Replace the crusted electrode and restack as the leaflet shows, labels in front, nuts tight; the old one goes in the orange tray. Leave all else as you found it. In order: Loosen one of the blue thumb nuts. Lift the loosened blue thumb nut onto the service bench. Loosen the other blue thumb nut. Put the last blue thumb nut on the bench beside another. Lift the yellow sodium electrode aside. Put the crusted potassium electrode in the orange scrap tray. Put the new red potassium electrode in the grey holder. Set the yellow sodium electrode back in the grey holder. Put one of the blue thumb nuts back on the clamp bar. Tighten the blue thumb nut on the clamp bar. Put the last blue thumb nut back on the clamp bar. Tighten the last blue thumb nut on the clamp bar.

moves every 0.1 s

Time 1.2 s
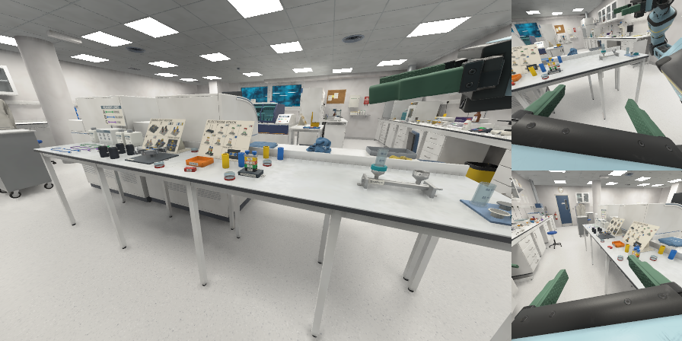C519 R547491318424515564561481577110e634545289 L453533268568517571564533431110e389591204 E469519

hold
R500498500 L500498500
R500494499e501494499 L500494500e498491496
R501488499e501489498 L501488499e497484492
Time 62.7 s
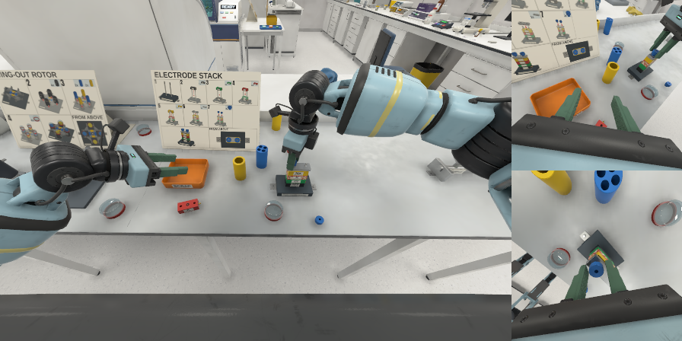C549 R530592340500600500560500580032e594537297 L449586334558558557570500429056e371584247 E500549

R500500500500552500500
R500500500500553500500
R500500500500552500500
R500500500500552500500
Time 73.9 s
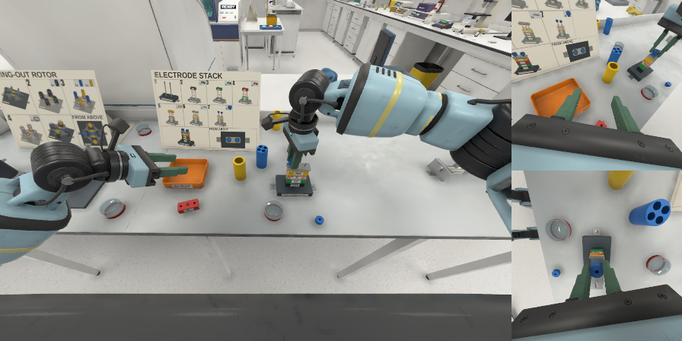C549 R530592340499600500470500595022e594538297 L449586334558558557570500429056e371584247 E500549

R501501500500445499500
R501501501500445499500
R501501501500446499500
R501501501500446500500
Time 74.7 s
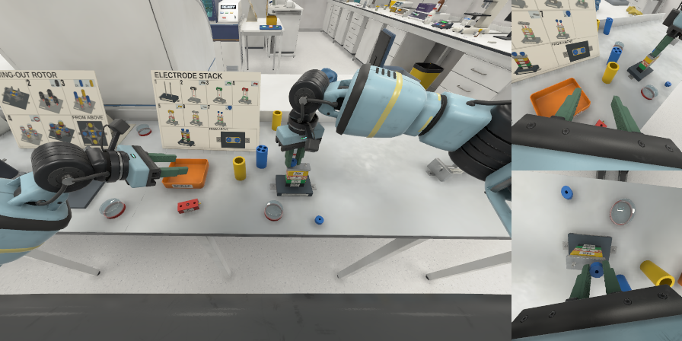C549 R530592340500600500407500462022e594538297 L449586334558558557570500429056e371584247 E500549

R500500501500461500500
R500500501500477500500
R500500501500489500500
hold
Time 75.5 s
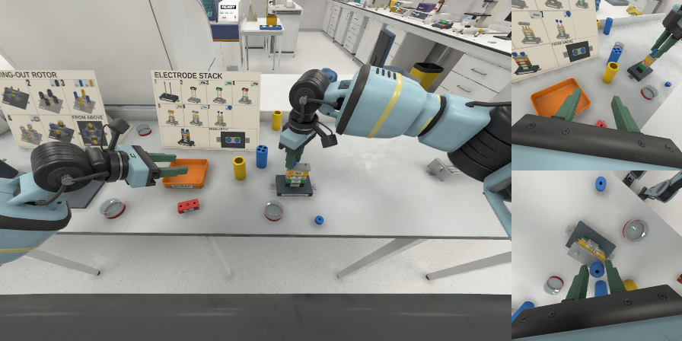C549 R530592340500600500430500428032e594539297 L449586334558558557570500429056e371584247 E500549

hold
R499500499500501500500
R500500499500507500500
R500500500500515500500
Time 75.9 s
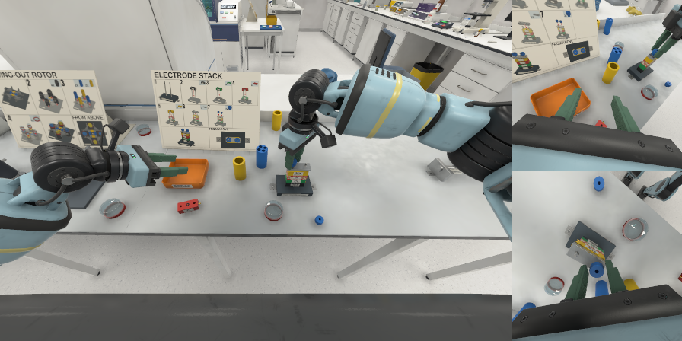C549 R530592340500600500427500432032e594539297 L449586334558558557570500429056e371584247 E500549

R500500500500531500500
R500500500500545500500
R500500500500551500500e500496500
R500500500500552500500
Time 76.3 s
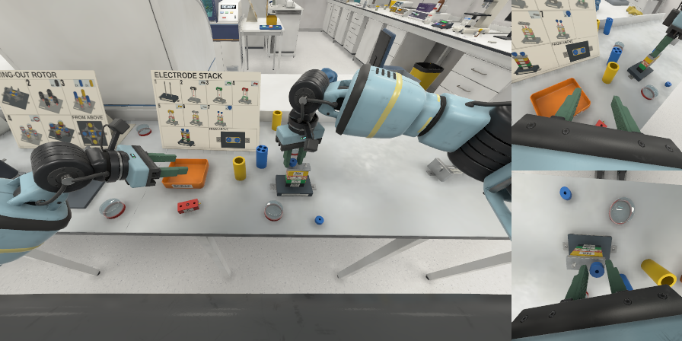C549 R530592340500600500401500484032e594538297 L449586334558558557570500429056e371584247 E500549

R500500500501552500500
R500500500500552500500
R500500500500553500500
R500500500500553500500
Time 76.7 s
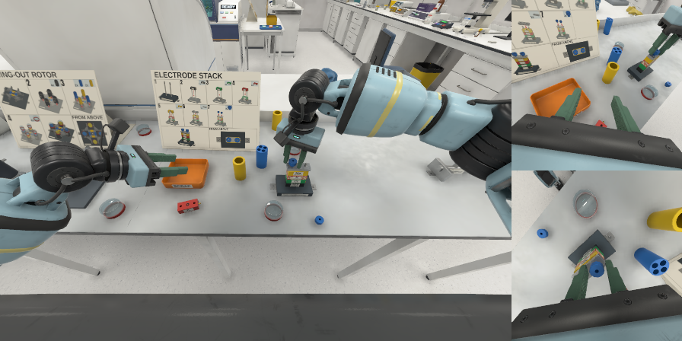C549 R530592340500600500419500559032e594538297 L449586334558558557570500429056e371584247 E500549

R500500500500552500500e501496499
R500500500500552500500
R500500500501553500500
R500500500500552500500
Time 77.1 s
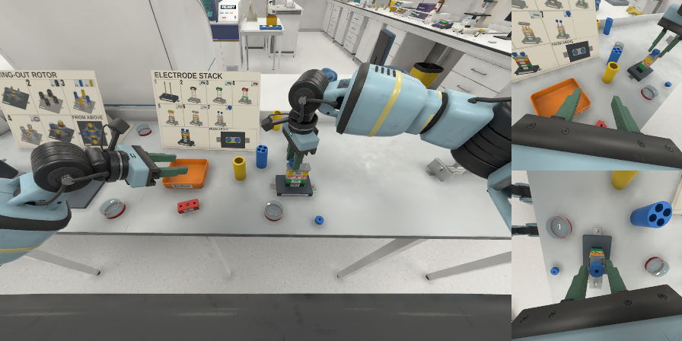C549 R530592340500600500486500599032e594537297 L448586334558558557570500429056e371584247 E500549

R500500500500552500500
R500500500500552500500
R500500500501552500500e500497500
R500500500501552500500
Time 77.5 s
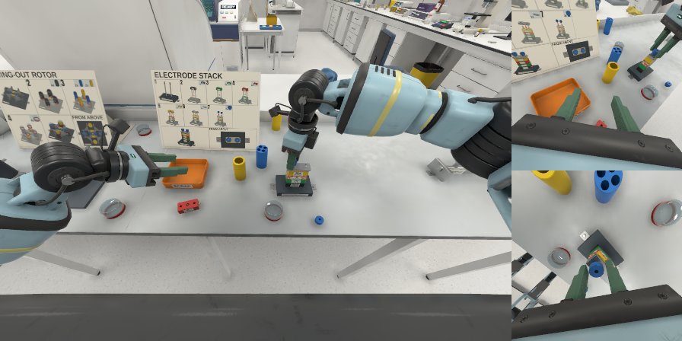C549 R530592340500600500560500580032e594536297 L449586334558558557570500429056e371584247 E500549

R500500500500552500500
R500500500500553500500
R500500500500553500500e499495500
R500500500501552500500
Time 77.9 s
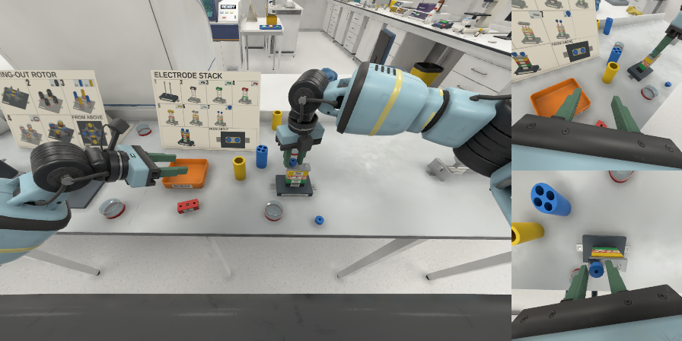C549 R530592340500600500599500514032e594535297 L449586334558558557570500429056e371584247 E500549

R500499500501552500500
R500500500500552500500
R500500500500552500500
R500500500500552500500
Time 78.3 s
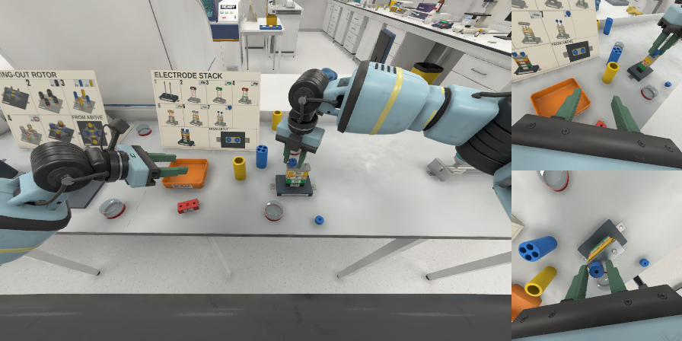C549 R530592340500600500580500440032e594535297 L449586334558558557570500429056e371584247 E500549

R500500500500553501500e501495499
R500500500500551500500
R501500500500544500500
R500500500500534500500
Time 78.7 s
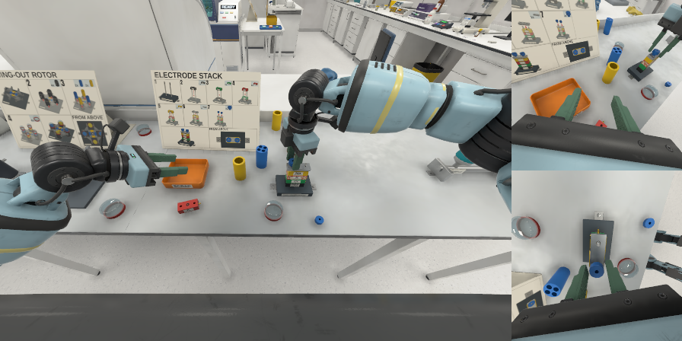C549 R530592340500600500518500402032e594533297 L449586334558558557570500429056e371584247 E500549

R500500500500519500500
R500500500500507500500
hold
R500500500500500500468
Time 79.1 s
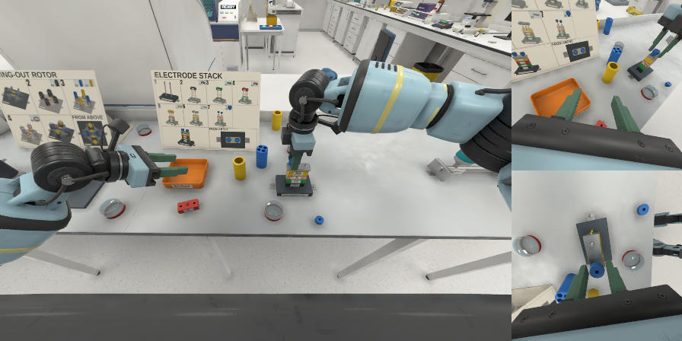C549 R530592340500600500500500400032e594533297 L449586334558558557570500429056e371584247 E500549

hold
hold
hold
R500500500500496500500
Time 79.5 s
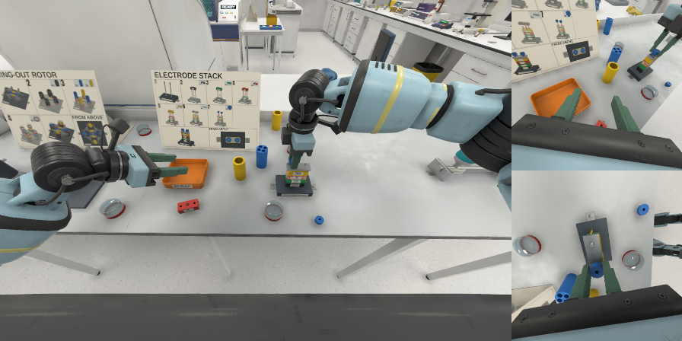C549 R530592340500600500501500400022e594533297 L449586334558558557570500429056e371584247 E500549

R500500500500477500500
R500500500500456500500
R500500500500447500500
R500500500500445500500
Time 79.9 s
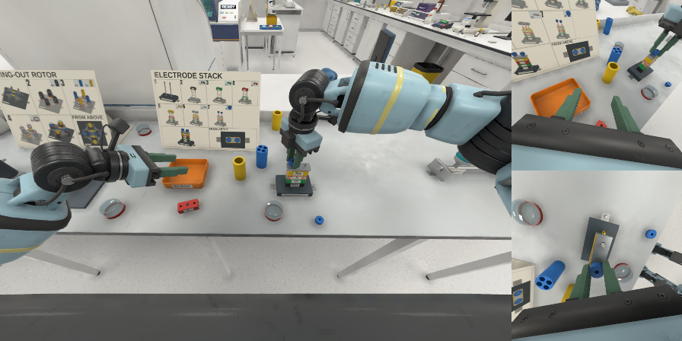C549 R530592340500600500552500415022e594534297 L449586334558558557570500429056e371584247 E500549

R500500500500445500500
R500500499500445500500e500499500
R500500499500446500500
R500500499500445500500
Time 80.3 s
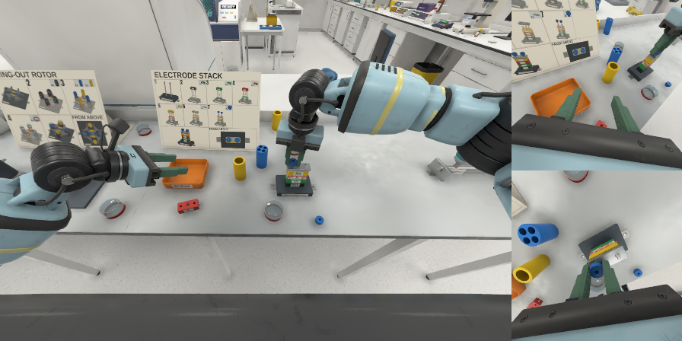C549 R530592340500600500598500480022e594535297 L449586334558558557570500429056e371584247 E500549

R500500499500445500500
R501500499500445499500
R501500499500445499500
R501500499500445500500
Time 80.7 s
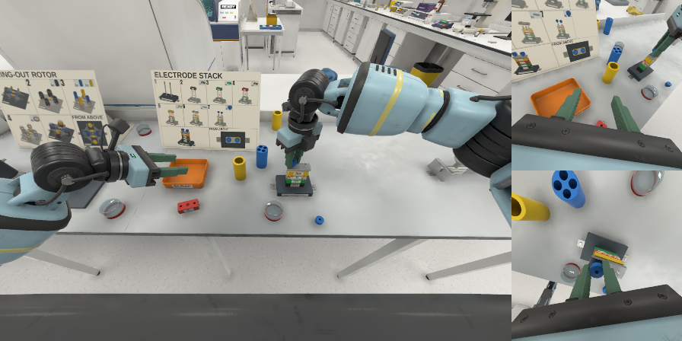C549 R530592340500600500581500559022e594536297 L449586334558558557570500429056e371584247 E500549

R501500499500445499500
R501500499500446499500e498499501
R501500500500446499500
R502500500500445499500
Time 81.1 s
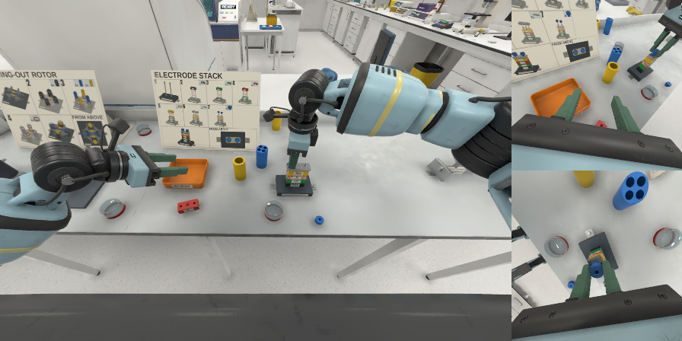C549 R530592340499600500511500599022e594537297 L449586334558558557570500429056e371584247 E500549

R502500500500445499500
R502500500500445499500
R502500500500445499500
R501500501500445499500e501498499
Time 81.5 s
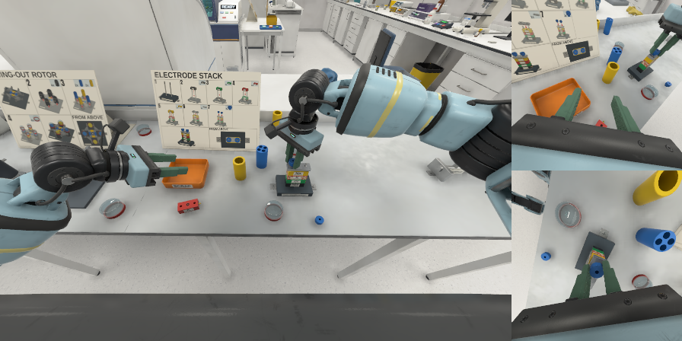C549 R530592340500600500435500576022e594538297 L449586334558558557570500429056e371584247 E500549

R501501501500445499500
R501501501500446499500
R501501501500446500500
R501501501500445500500
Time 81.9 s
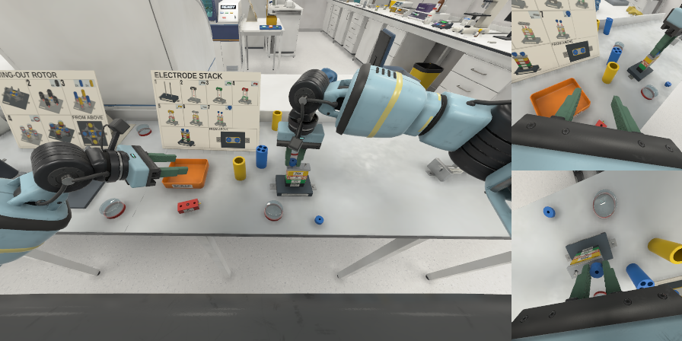C549 R530592340499600500400499503022e595538297 L449586334558558557570500429056e371584247 E500549

R501501501500445499500
R500501501500448499500
R500500501500462500500
R500500501500477500500
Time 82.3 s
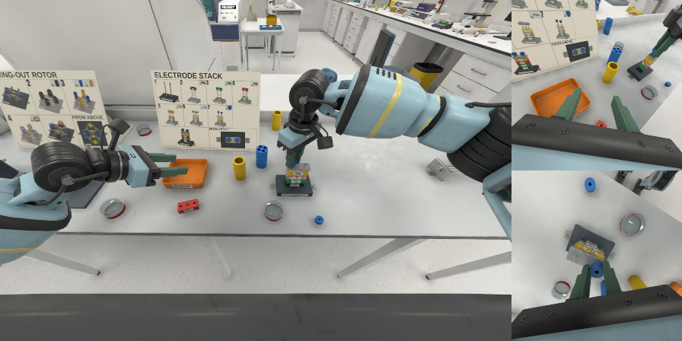C549 R530592340499600500423499436022e594539297 L448586334558558557570500429056e371584247 E500549

R500500501500489500500
hold
hold
R500500501500501500510
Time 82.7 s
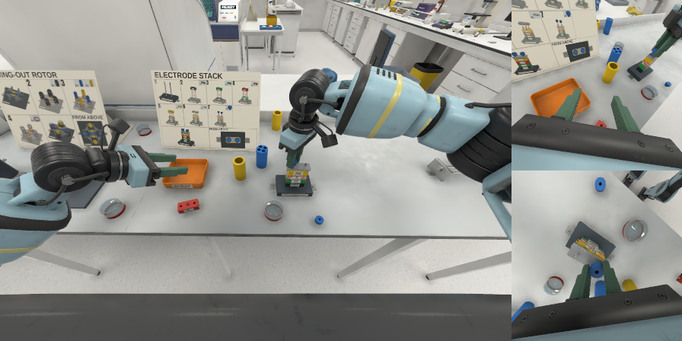C549 R530592340500600500430500429022e595539297 L449586334558558557570500429056e371584247 E500549

hold
hold
hold
R499500500500501500500
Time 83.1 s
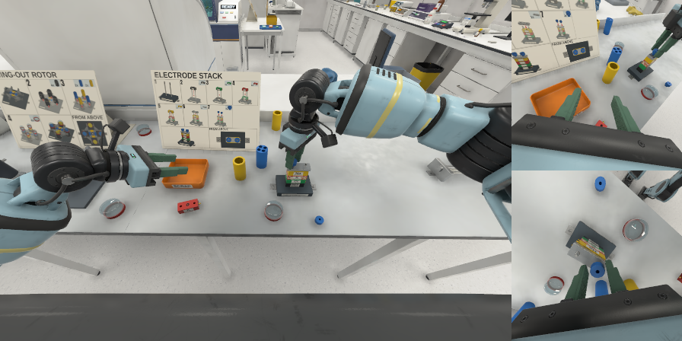C549 R531592340500600500430500429032e594539297 L449586334558558557570500429056e371584247 E500549

R499500500500506500500e499495500
R500500500500515500500
R500499500501531500500
R500501499500545500500
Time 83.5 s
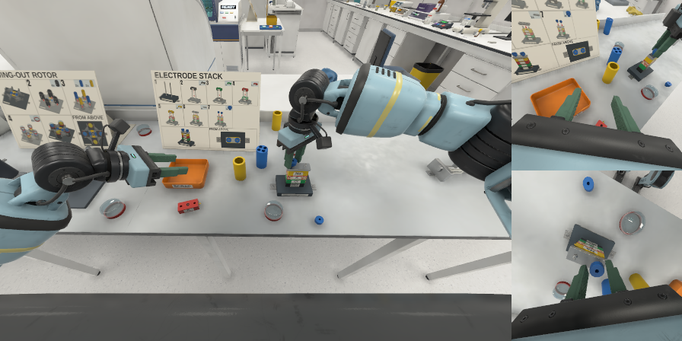C549 R530592340500600500414500449032e594538297 L449586334558558557570500429056e371584247 E500549

R500500500500551500500
R500500500500553500500
R500500500500552500500
R500500500500552500500
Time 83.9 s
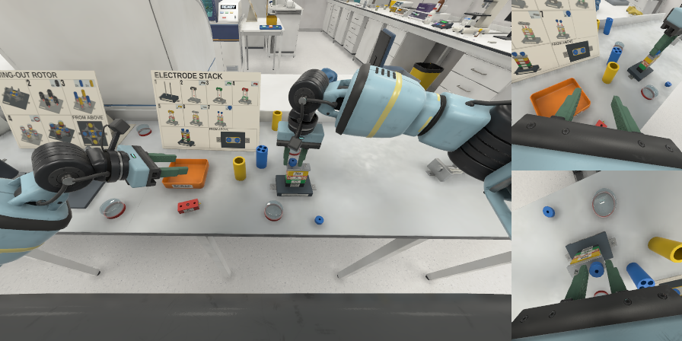C549 R530592340500600500403500524032e594538297 L449586334558558557570500429056e371584247 E500549

R500500500500553500500e500496500
R500500500500553500500
R500500500500552500500
R500499500501552500500
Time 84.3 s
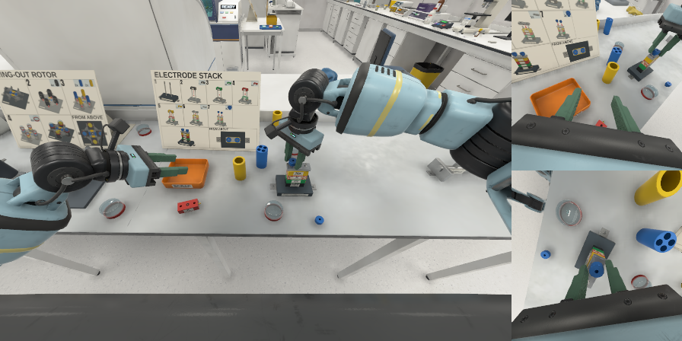C549 R530592340500600500449500586032e594537297 L449586334558558557570500429056e371584247 E500549

R500500500501552500500
R500500500500552500500
R500500500500553501500e500496500
R500500500500552500500
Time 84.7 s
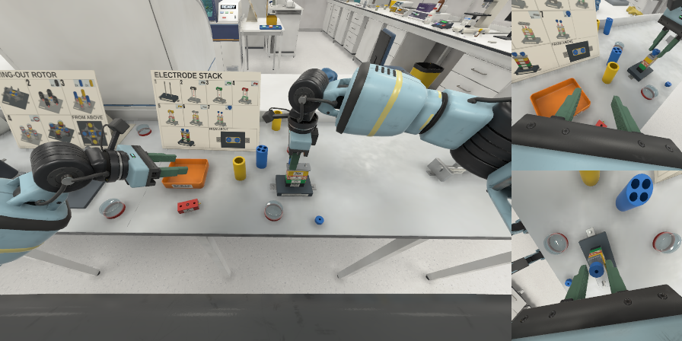C549 R530592340500600500525500597032e594537297 L449586334558558557570500429056e371584247 E500549

R501500500500552500500
R500500500500553500500
R500500500501553500500
R500500500501552500500
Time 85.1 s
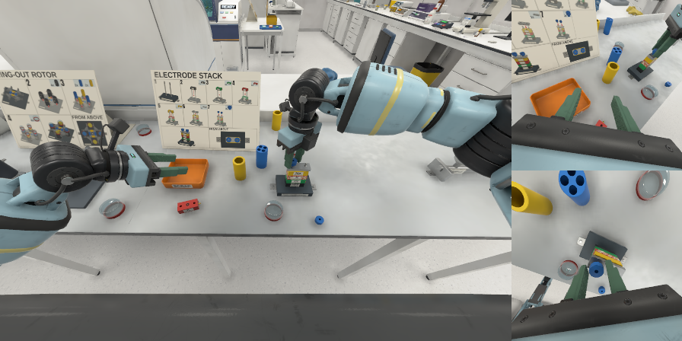C549 R530592340500600500586500550032e594536297 L449586334558558557570500429056e371584247 E500549

R501500500500552500500e499495500
R500500500500552500500
R500500500500552500500
R500501500500551500500
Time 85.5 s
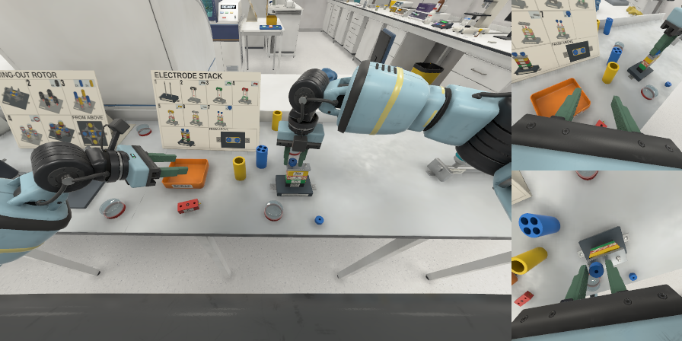C549 R530592340500600500597500474032e594535297 L449586334558558557570500429056e371584247 E500549

R500500500500544500500
R500500500500534500500
R500500500500519500500
R500500500500507500500
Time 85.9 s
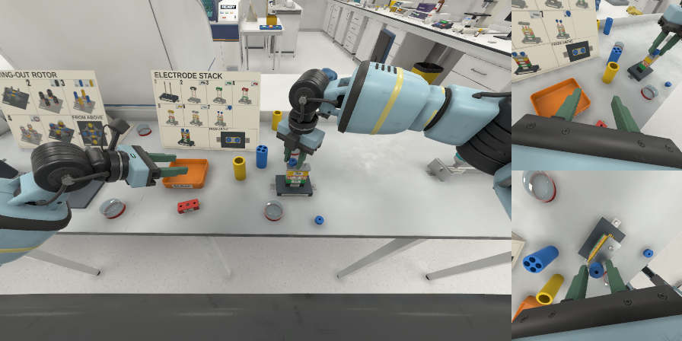C549 R530592340500600500572500430032e594535297 L449586334558558557570500429056e371584247 E500549

hold
R500500500500500500468
hold
hold
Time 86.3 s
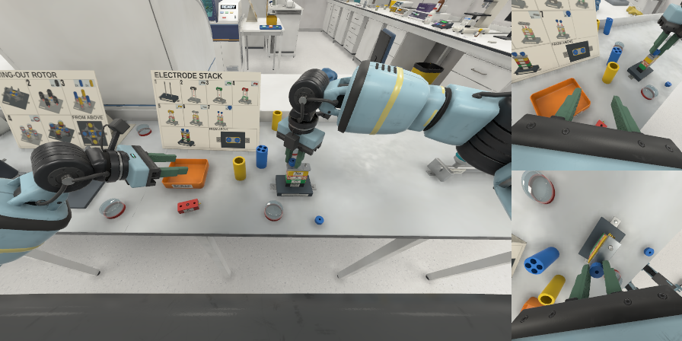C549 R530592340500600500571500429022e594535297 L449586334558558557570500429056e371584247 E500549

hold
R500500499500496500500
R500500499500478500500
R500500499500459500500
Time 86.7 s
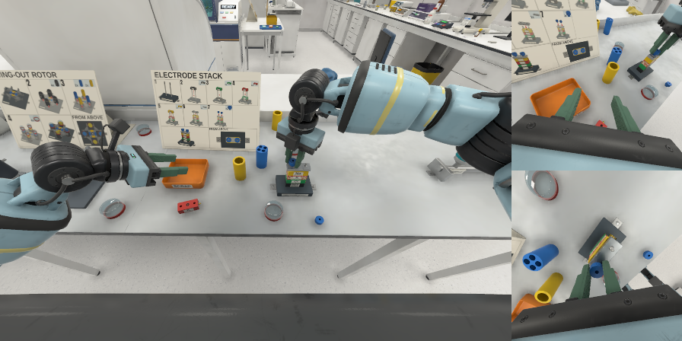C549 R530592340500600500580500440022e594535297 L449586334558558557570500429056e371584247 E500549

R500500499500450500500e500499500
R500500499500448500500
R500500499500447500500
R501500499500448500500
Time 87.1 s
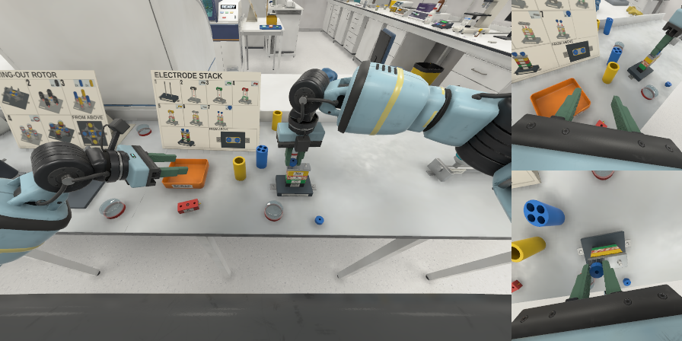C549 R530592340500600500599500512022e594535297 L449586334558558557570500429056e371584247 E500549

R501500499500448499500
R501500499500448499500
R501500499500448499500
R501500499500448499500
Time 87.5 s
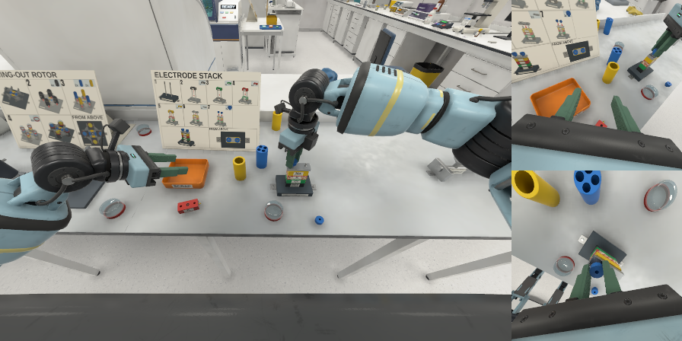C549 R530592340499600500563500578022e594537297 L449586334558558557570500429056e371584247 E500549

R501500500500448499500e500499500
R502500500500448499500
R502500500500448499500
R502500500500448499500
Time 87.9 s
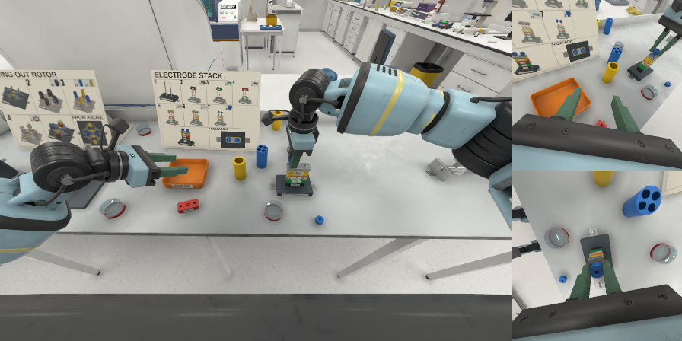C549 R530592340499600500490500599022e595537297 L449586334558558557570500429056e371584247 E500549

R502500500500448499500
R501500500500448499500
R501500501500449499500
R501500501500449499500e499498500
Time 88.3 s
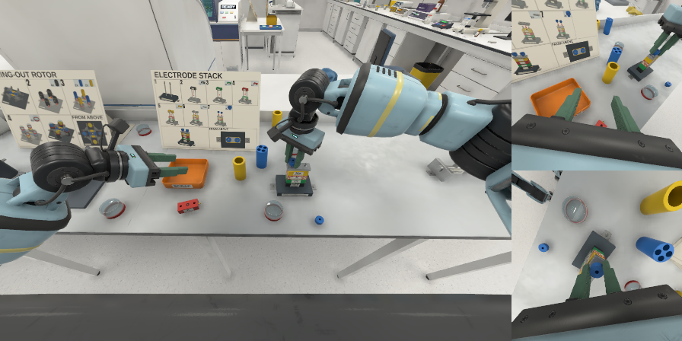C549 R530592340499600500423500564022e594538297 L449586334558558557570500429056e371584247 E500549

R501500501500448499500
R501500501500451499500
R501498501500464500500
R500496501500477500500
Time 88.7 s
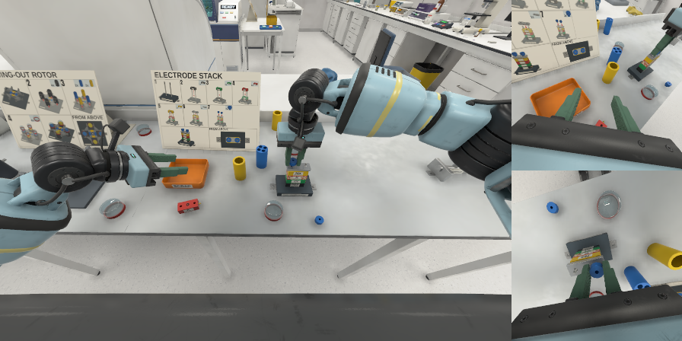C549 R530591340500600499400500500022e594538297 L449586334558558557570500429056e371584247 E500549

R500497501501489500500
hold
hold
R500492501
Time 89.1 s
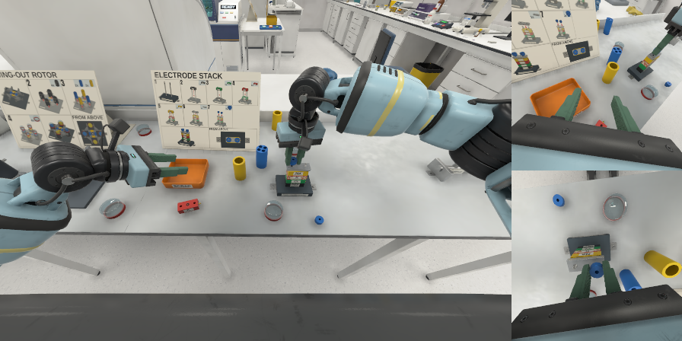C549 R530591340500600500400500490022e594538297 L449586334558558557570500429056e371584247 E500549

R500485501
R501483500
R505486496
R515489488
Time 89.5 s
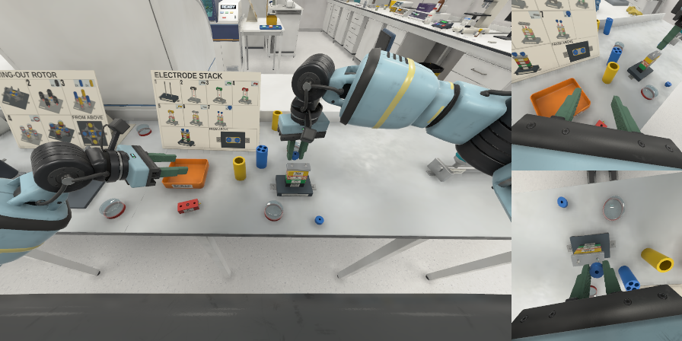C549 R531584339500600501400500491022e595535297 L449586334558558557570500429056e371584247 E500549

R526493481
R535498475499500500500
R539501472e541499476
R540503470
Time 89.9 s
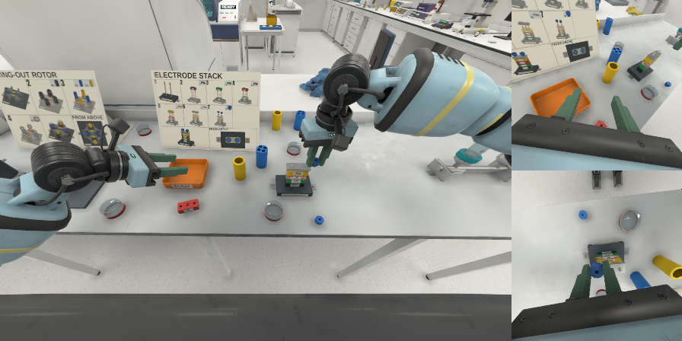C549 R545583329500600501400500491022e610534289 L448586334558558557570500429056e371584247 E500549

R539505471
R538512473
R534521475499500500500
R525533481
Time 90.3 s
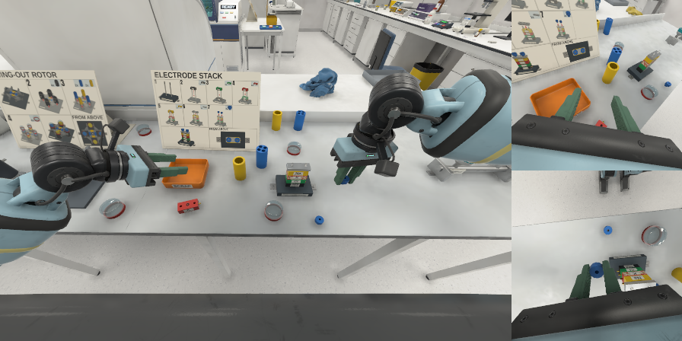C549 R561588317500600500400500491022e626538276 L448586334558557557570500429056e371584247 E500549

R515542489
R506547495e505517494
R501547498e499516500
R500542499e499515501
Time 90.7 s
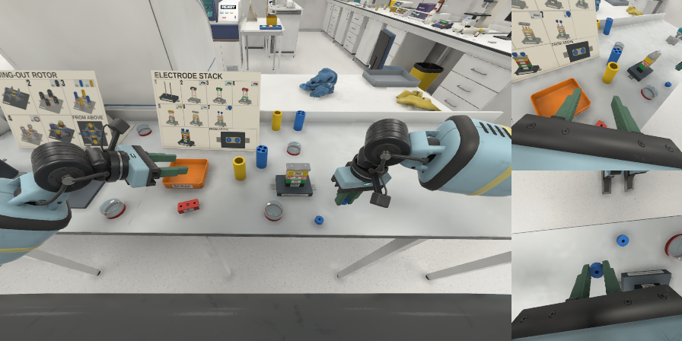C549 R565608314500600500400500491022e629545272 L448586334558557557570500429056e371584247 E500549

R500534500
R500522500
R500515500
R500511500
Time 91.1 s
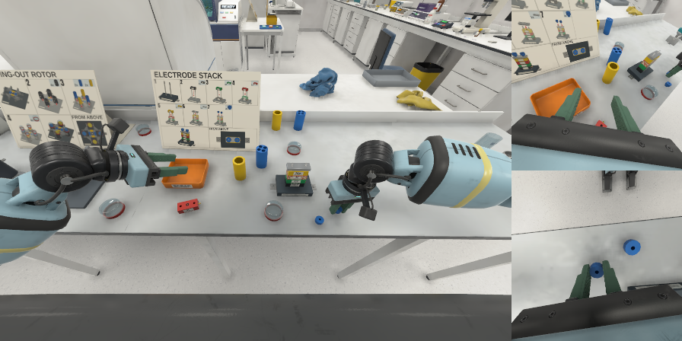C549 R565619314500600500400500491022e628550273 L449585334558558557570500429056e371584247 E500549

R500508500
R500504500
R500502500
hold
hold
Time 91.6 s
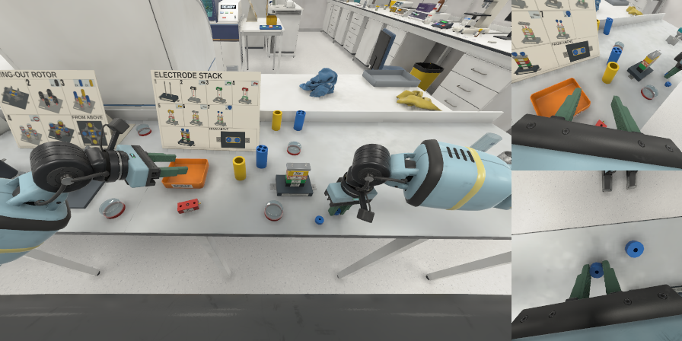C549 R565621314500600500400500491022e628550273 L449586334558558557570500429056e371584247 E500549

R500502500500500500516
hold
hold
hold
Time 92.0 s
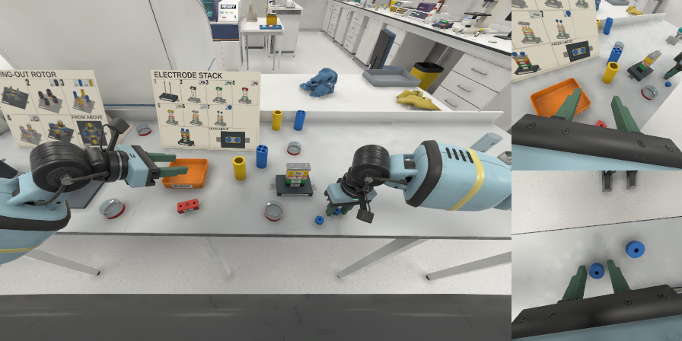C549 R565621314500600500400500491038e628551273 L449586334558558557570500429056e371584247 E500549

R500495500
R500487500
R500474500
R500462501
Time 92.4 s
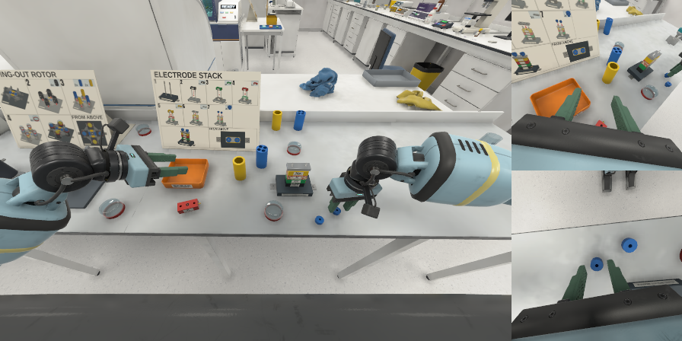C549 R565613314500600500400500491038e628548272 L449586334558558557570500429056e371584247 E500549

R500454500
R500449501500501501500e502477498
R497450505499508505510
R491454511498521511500
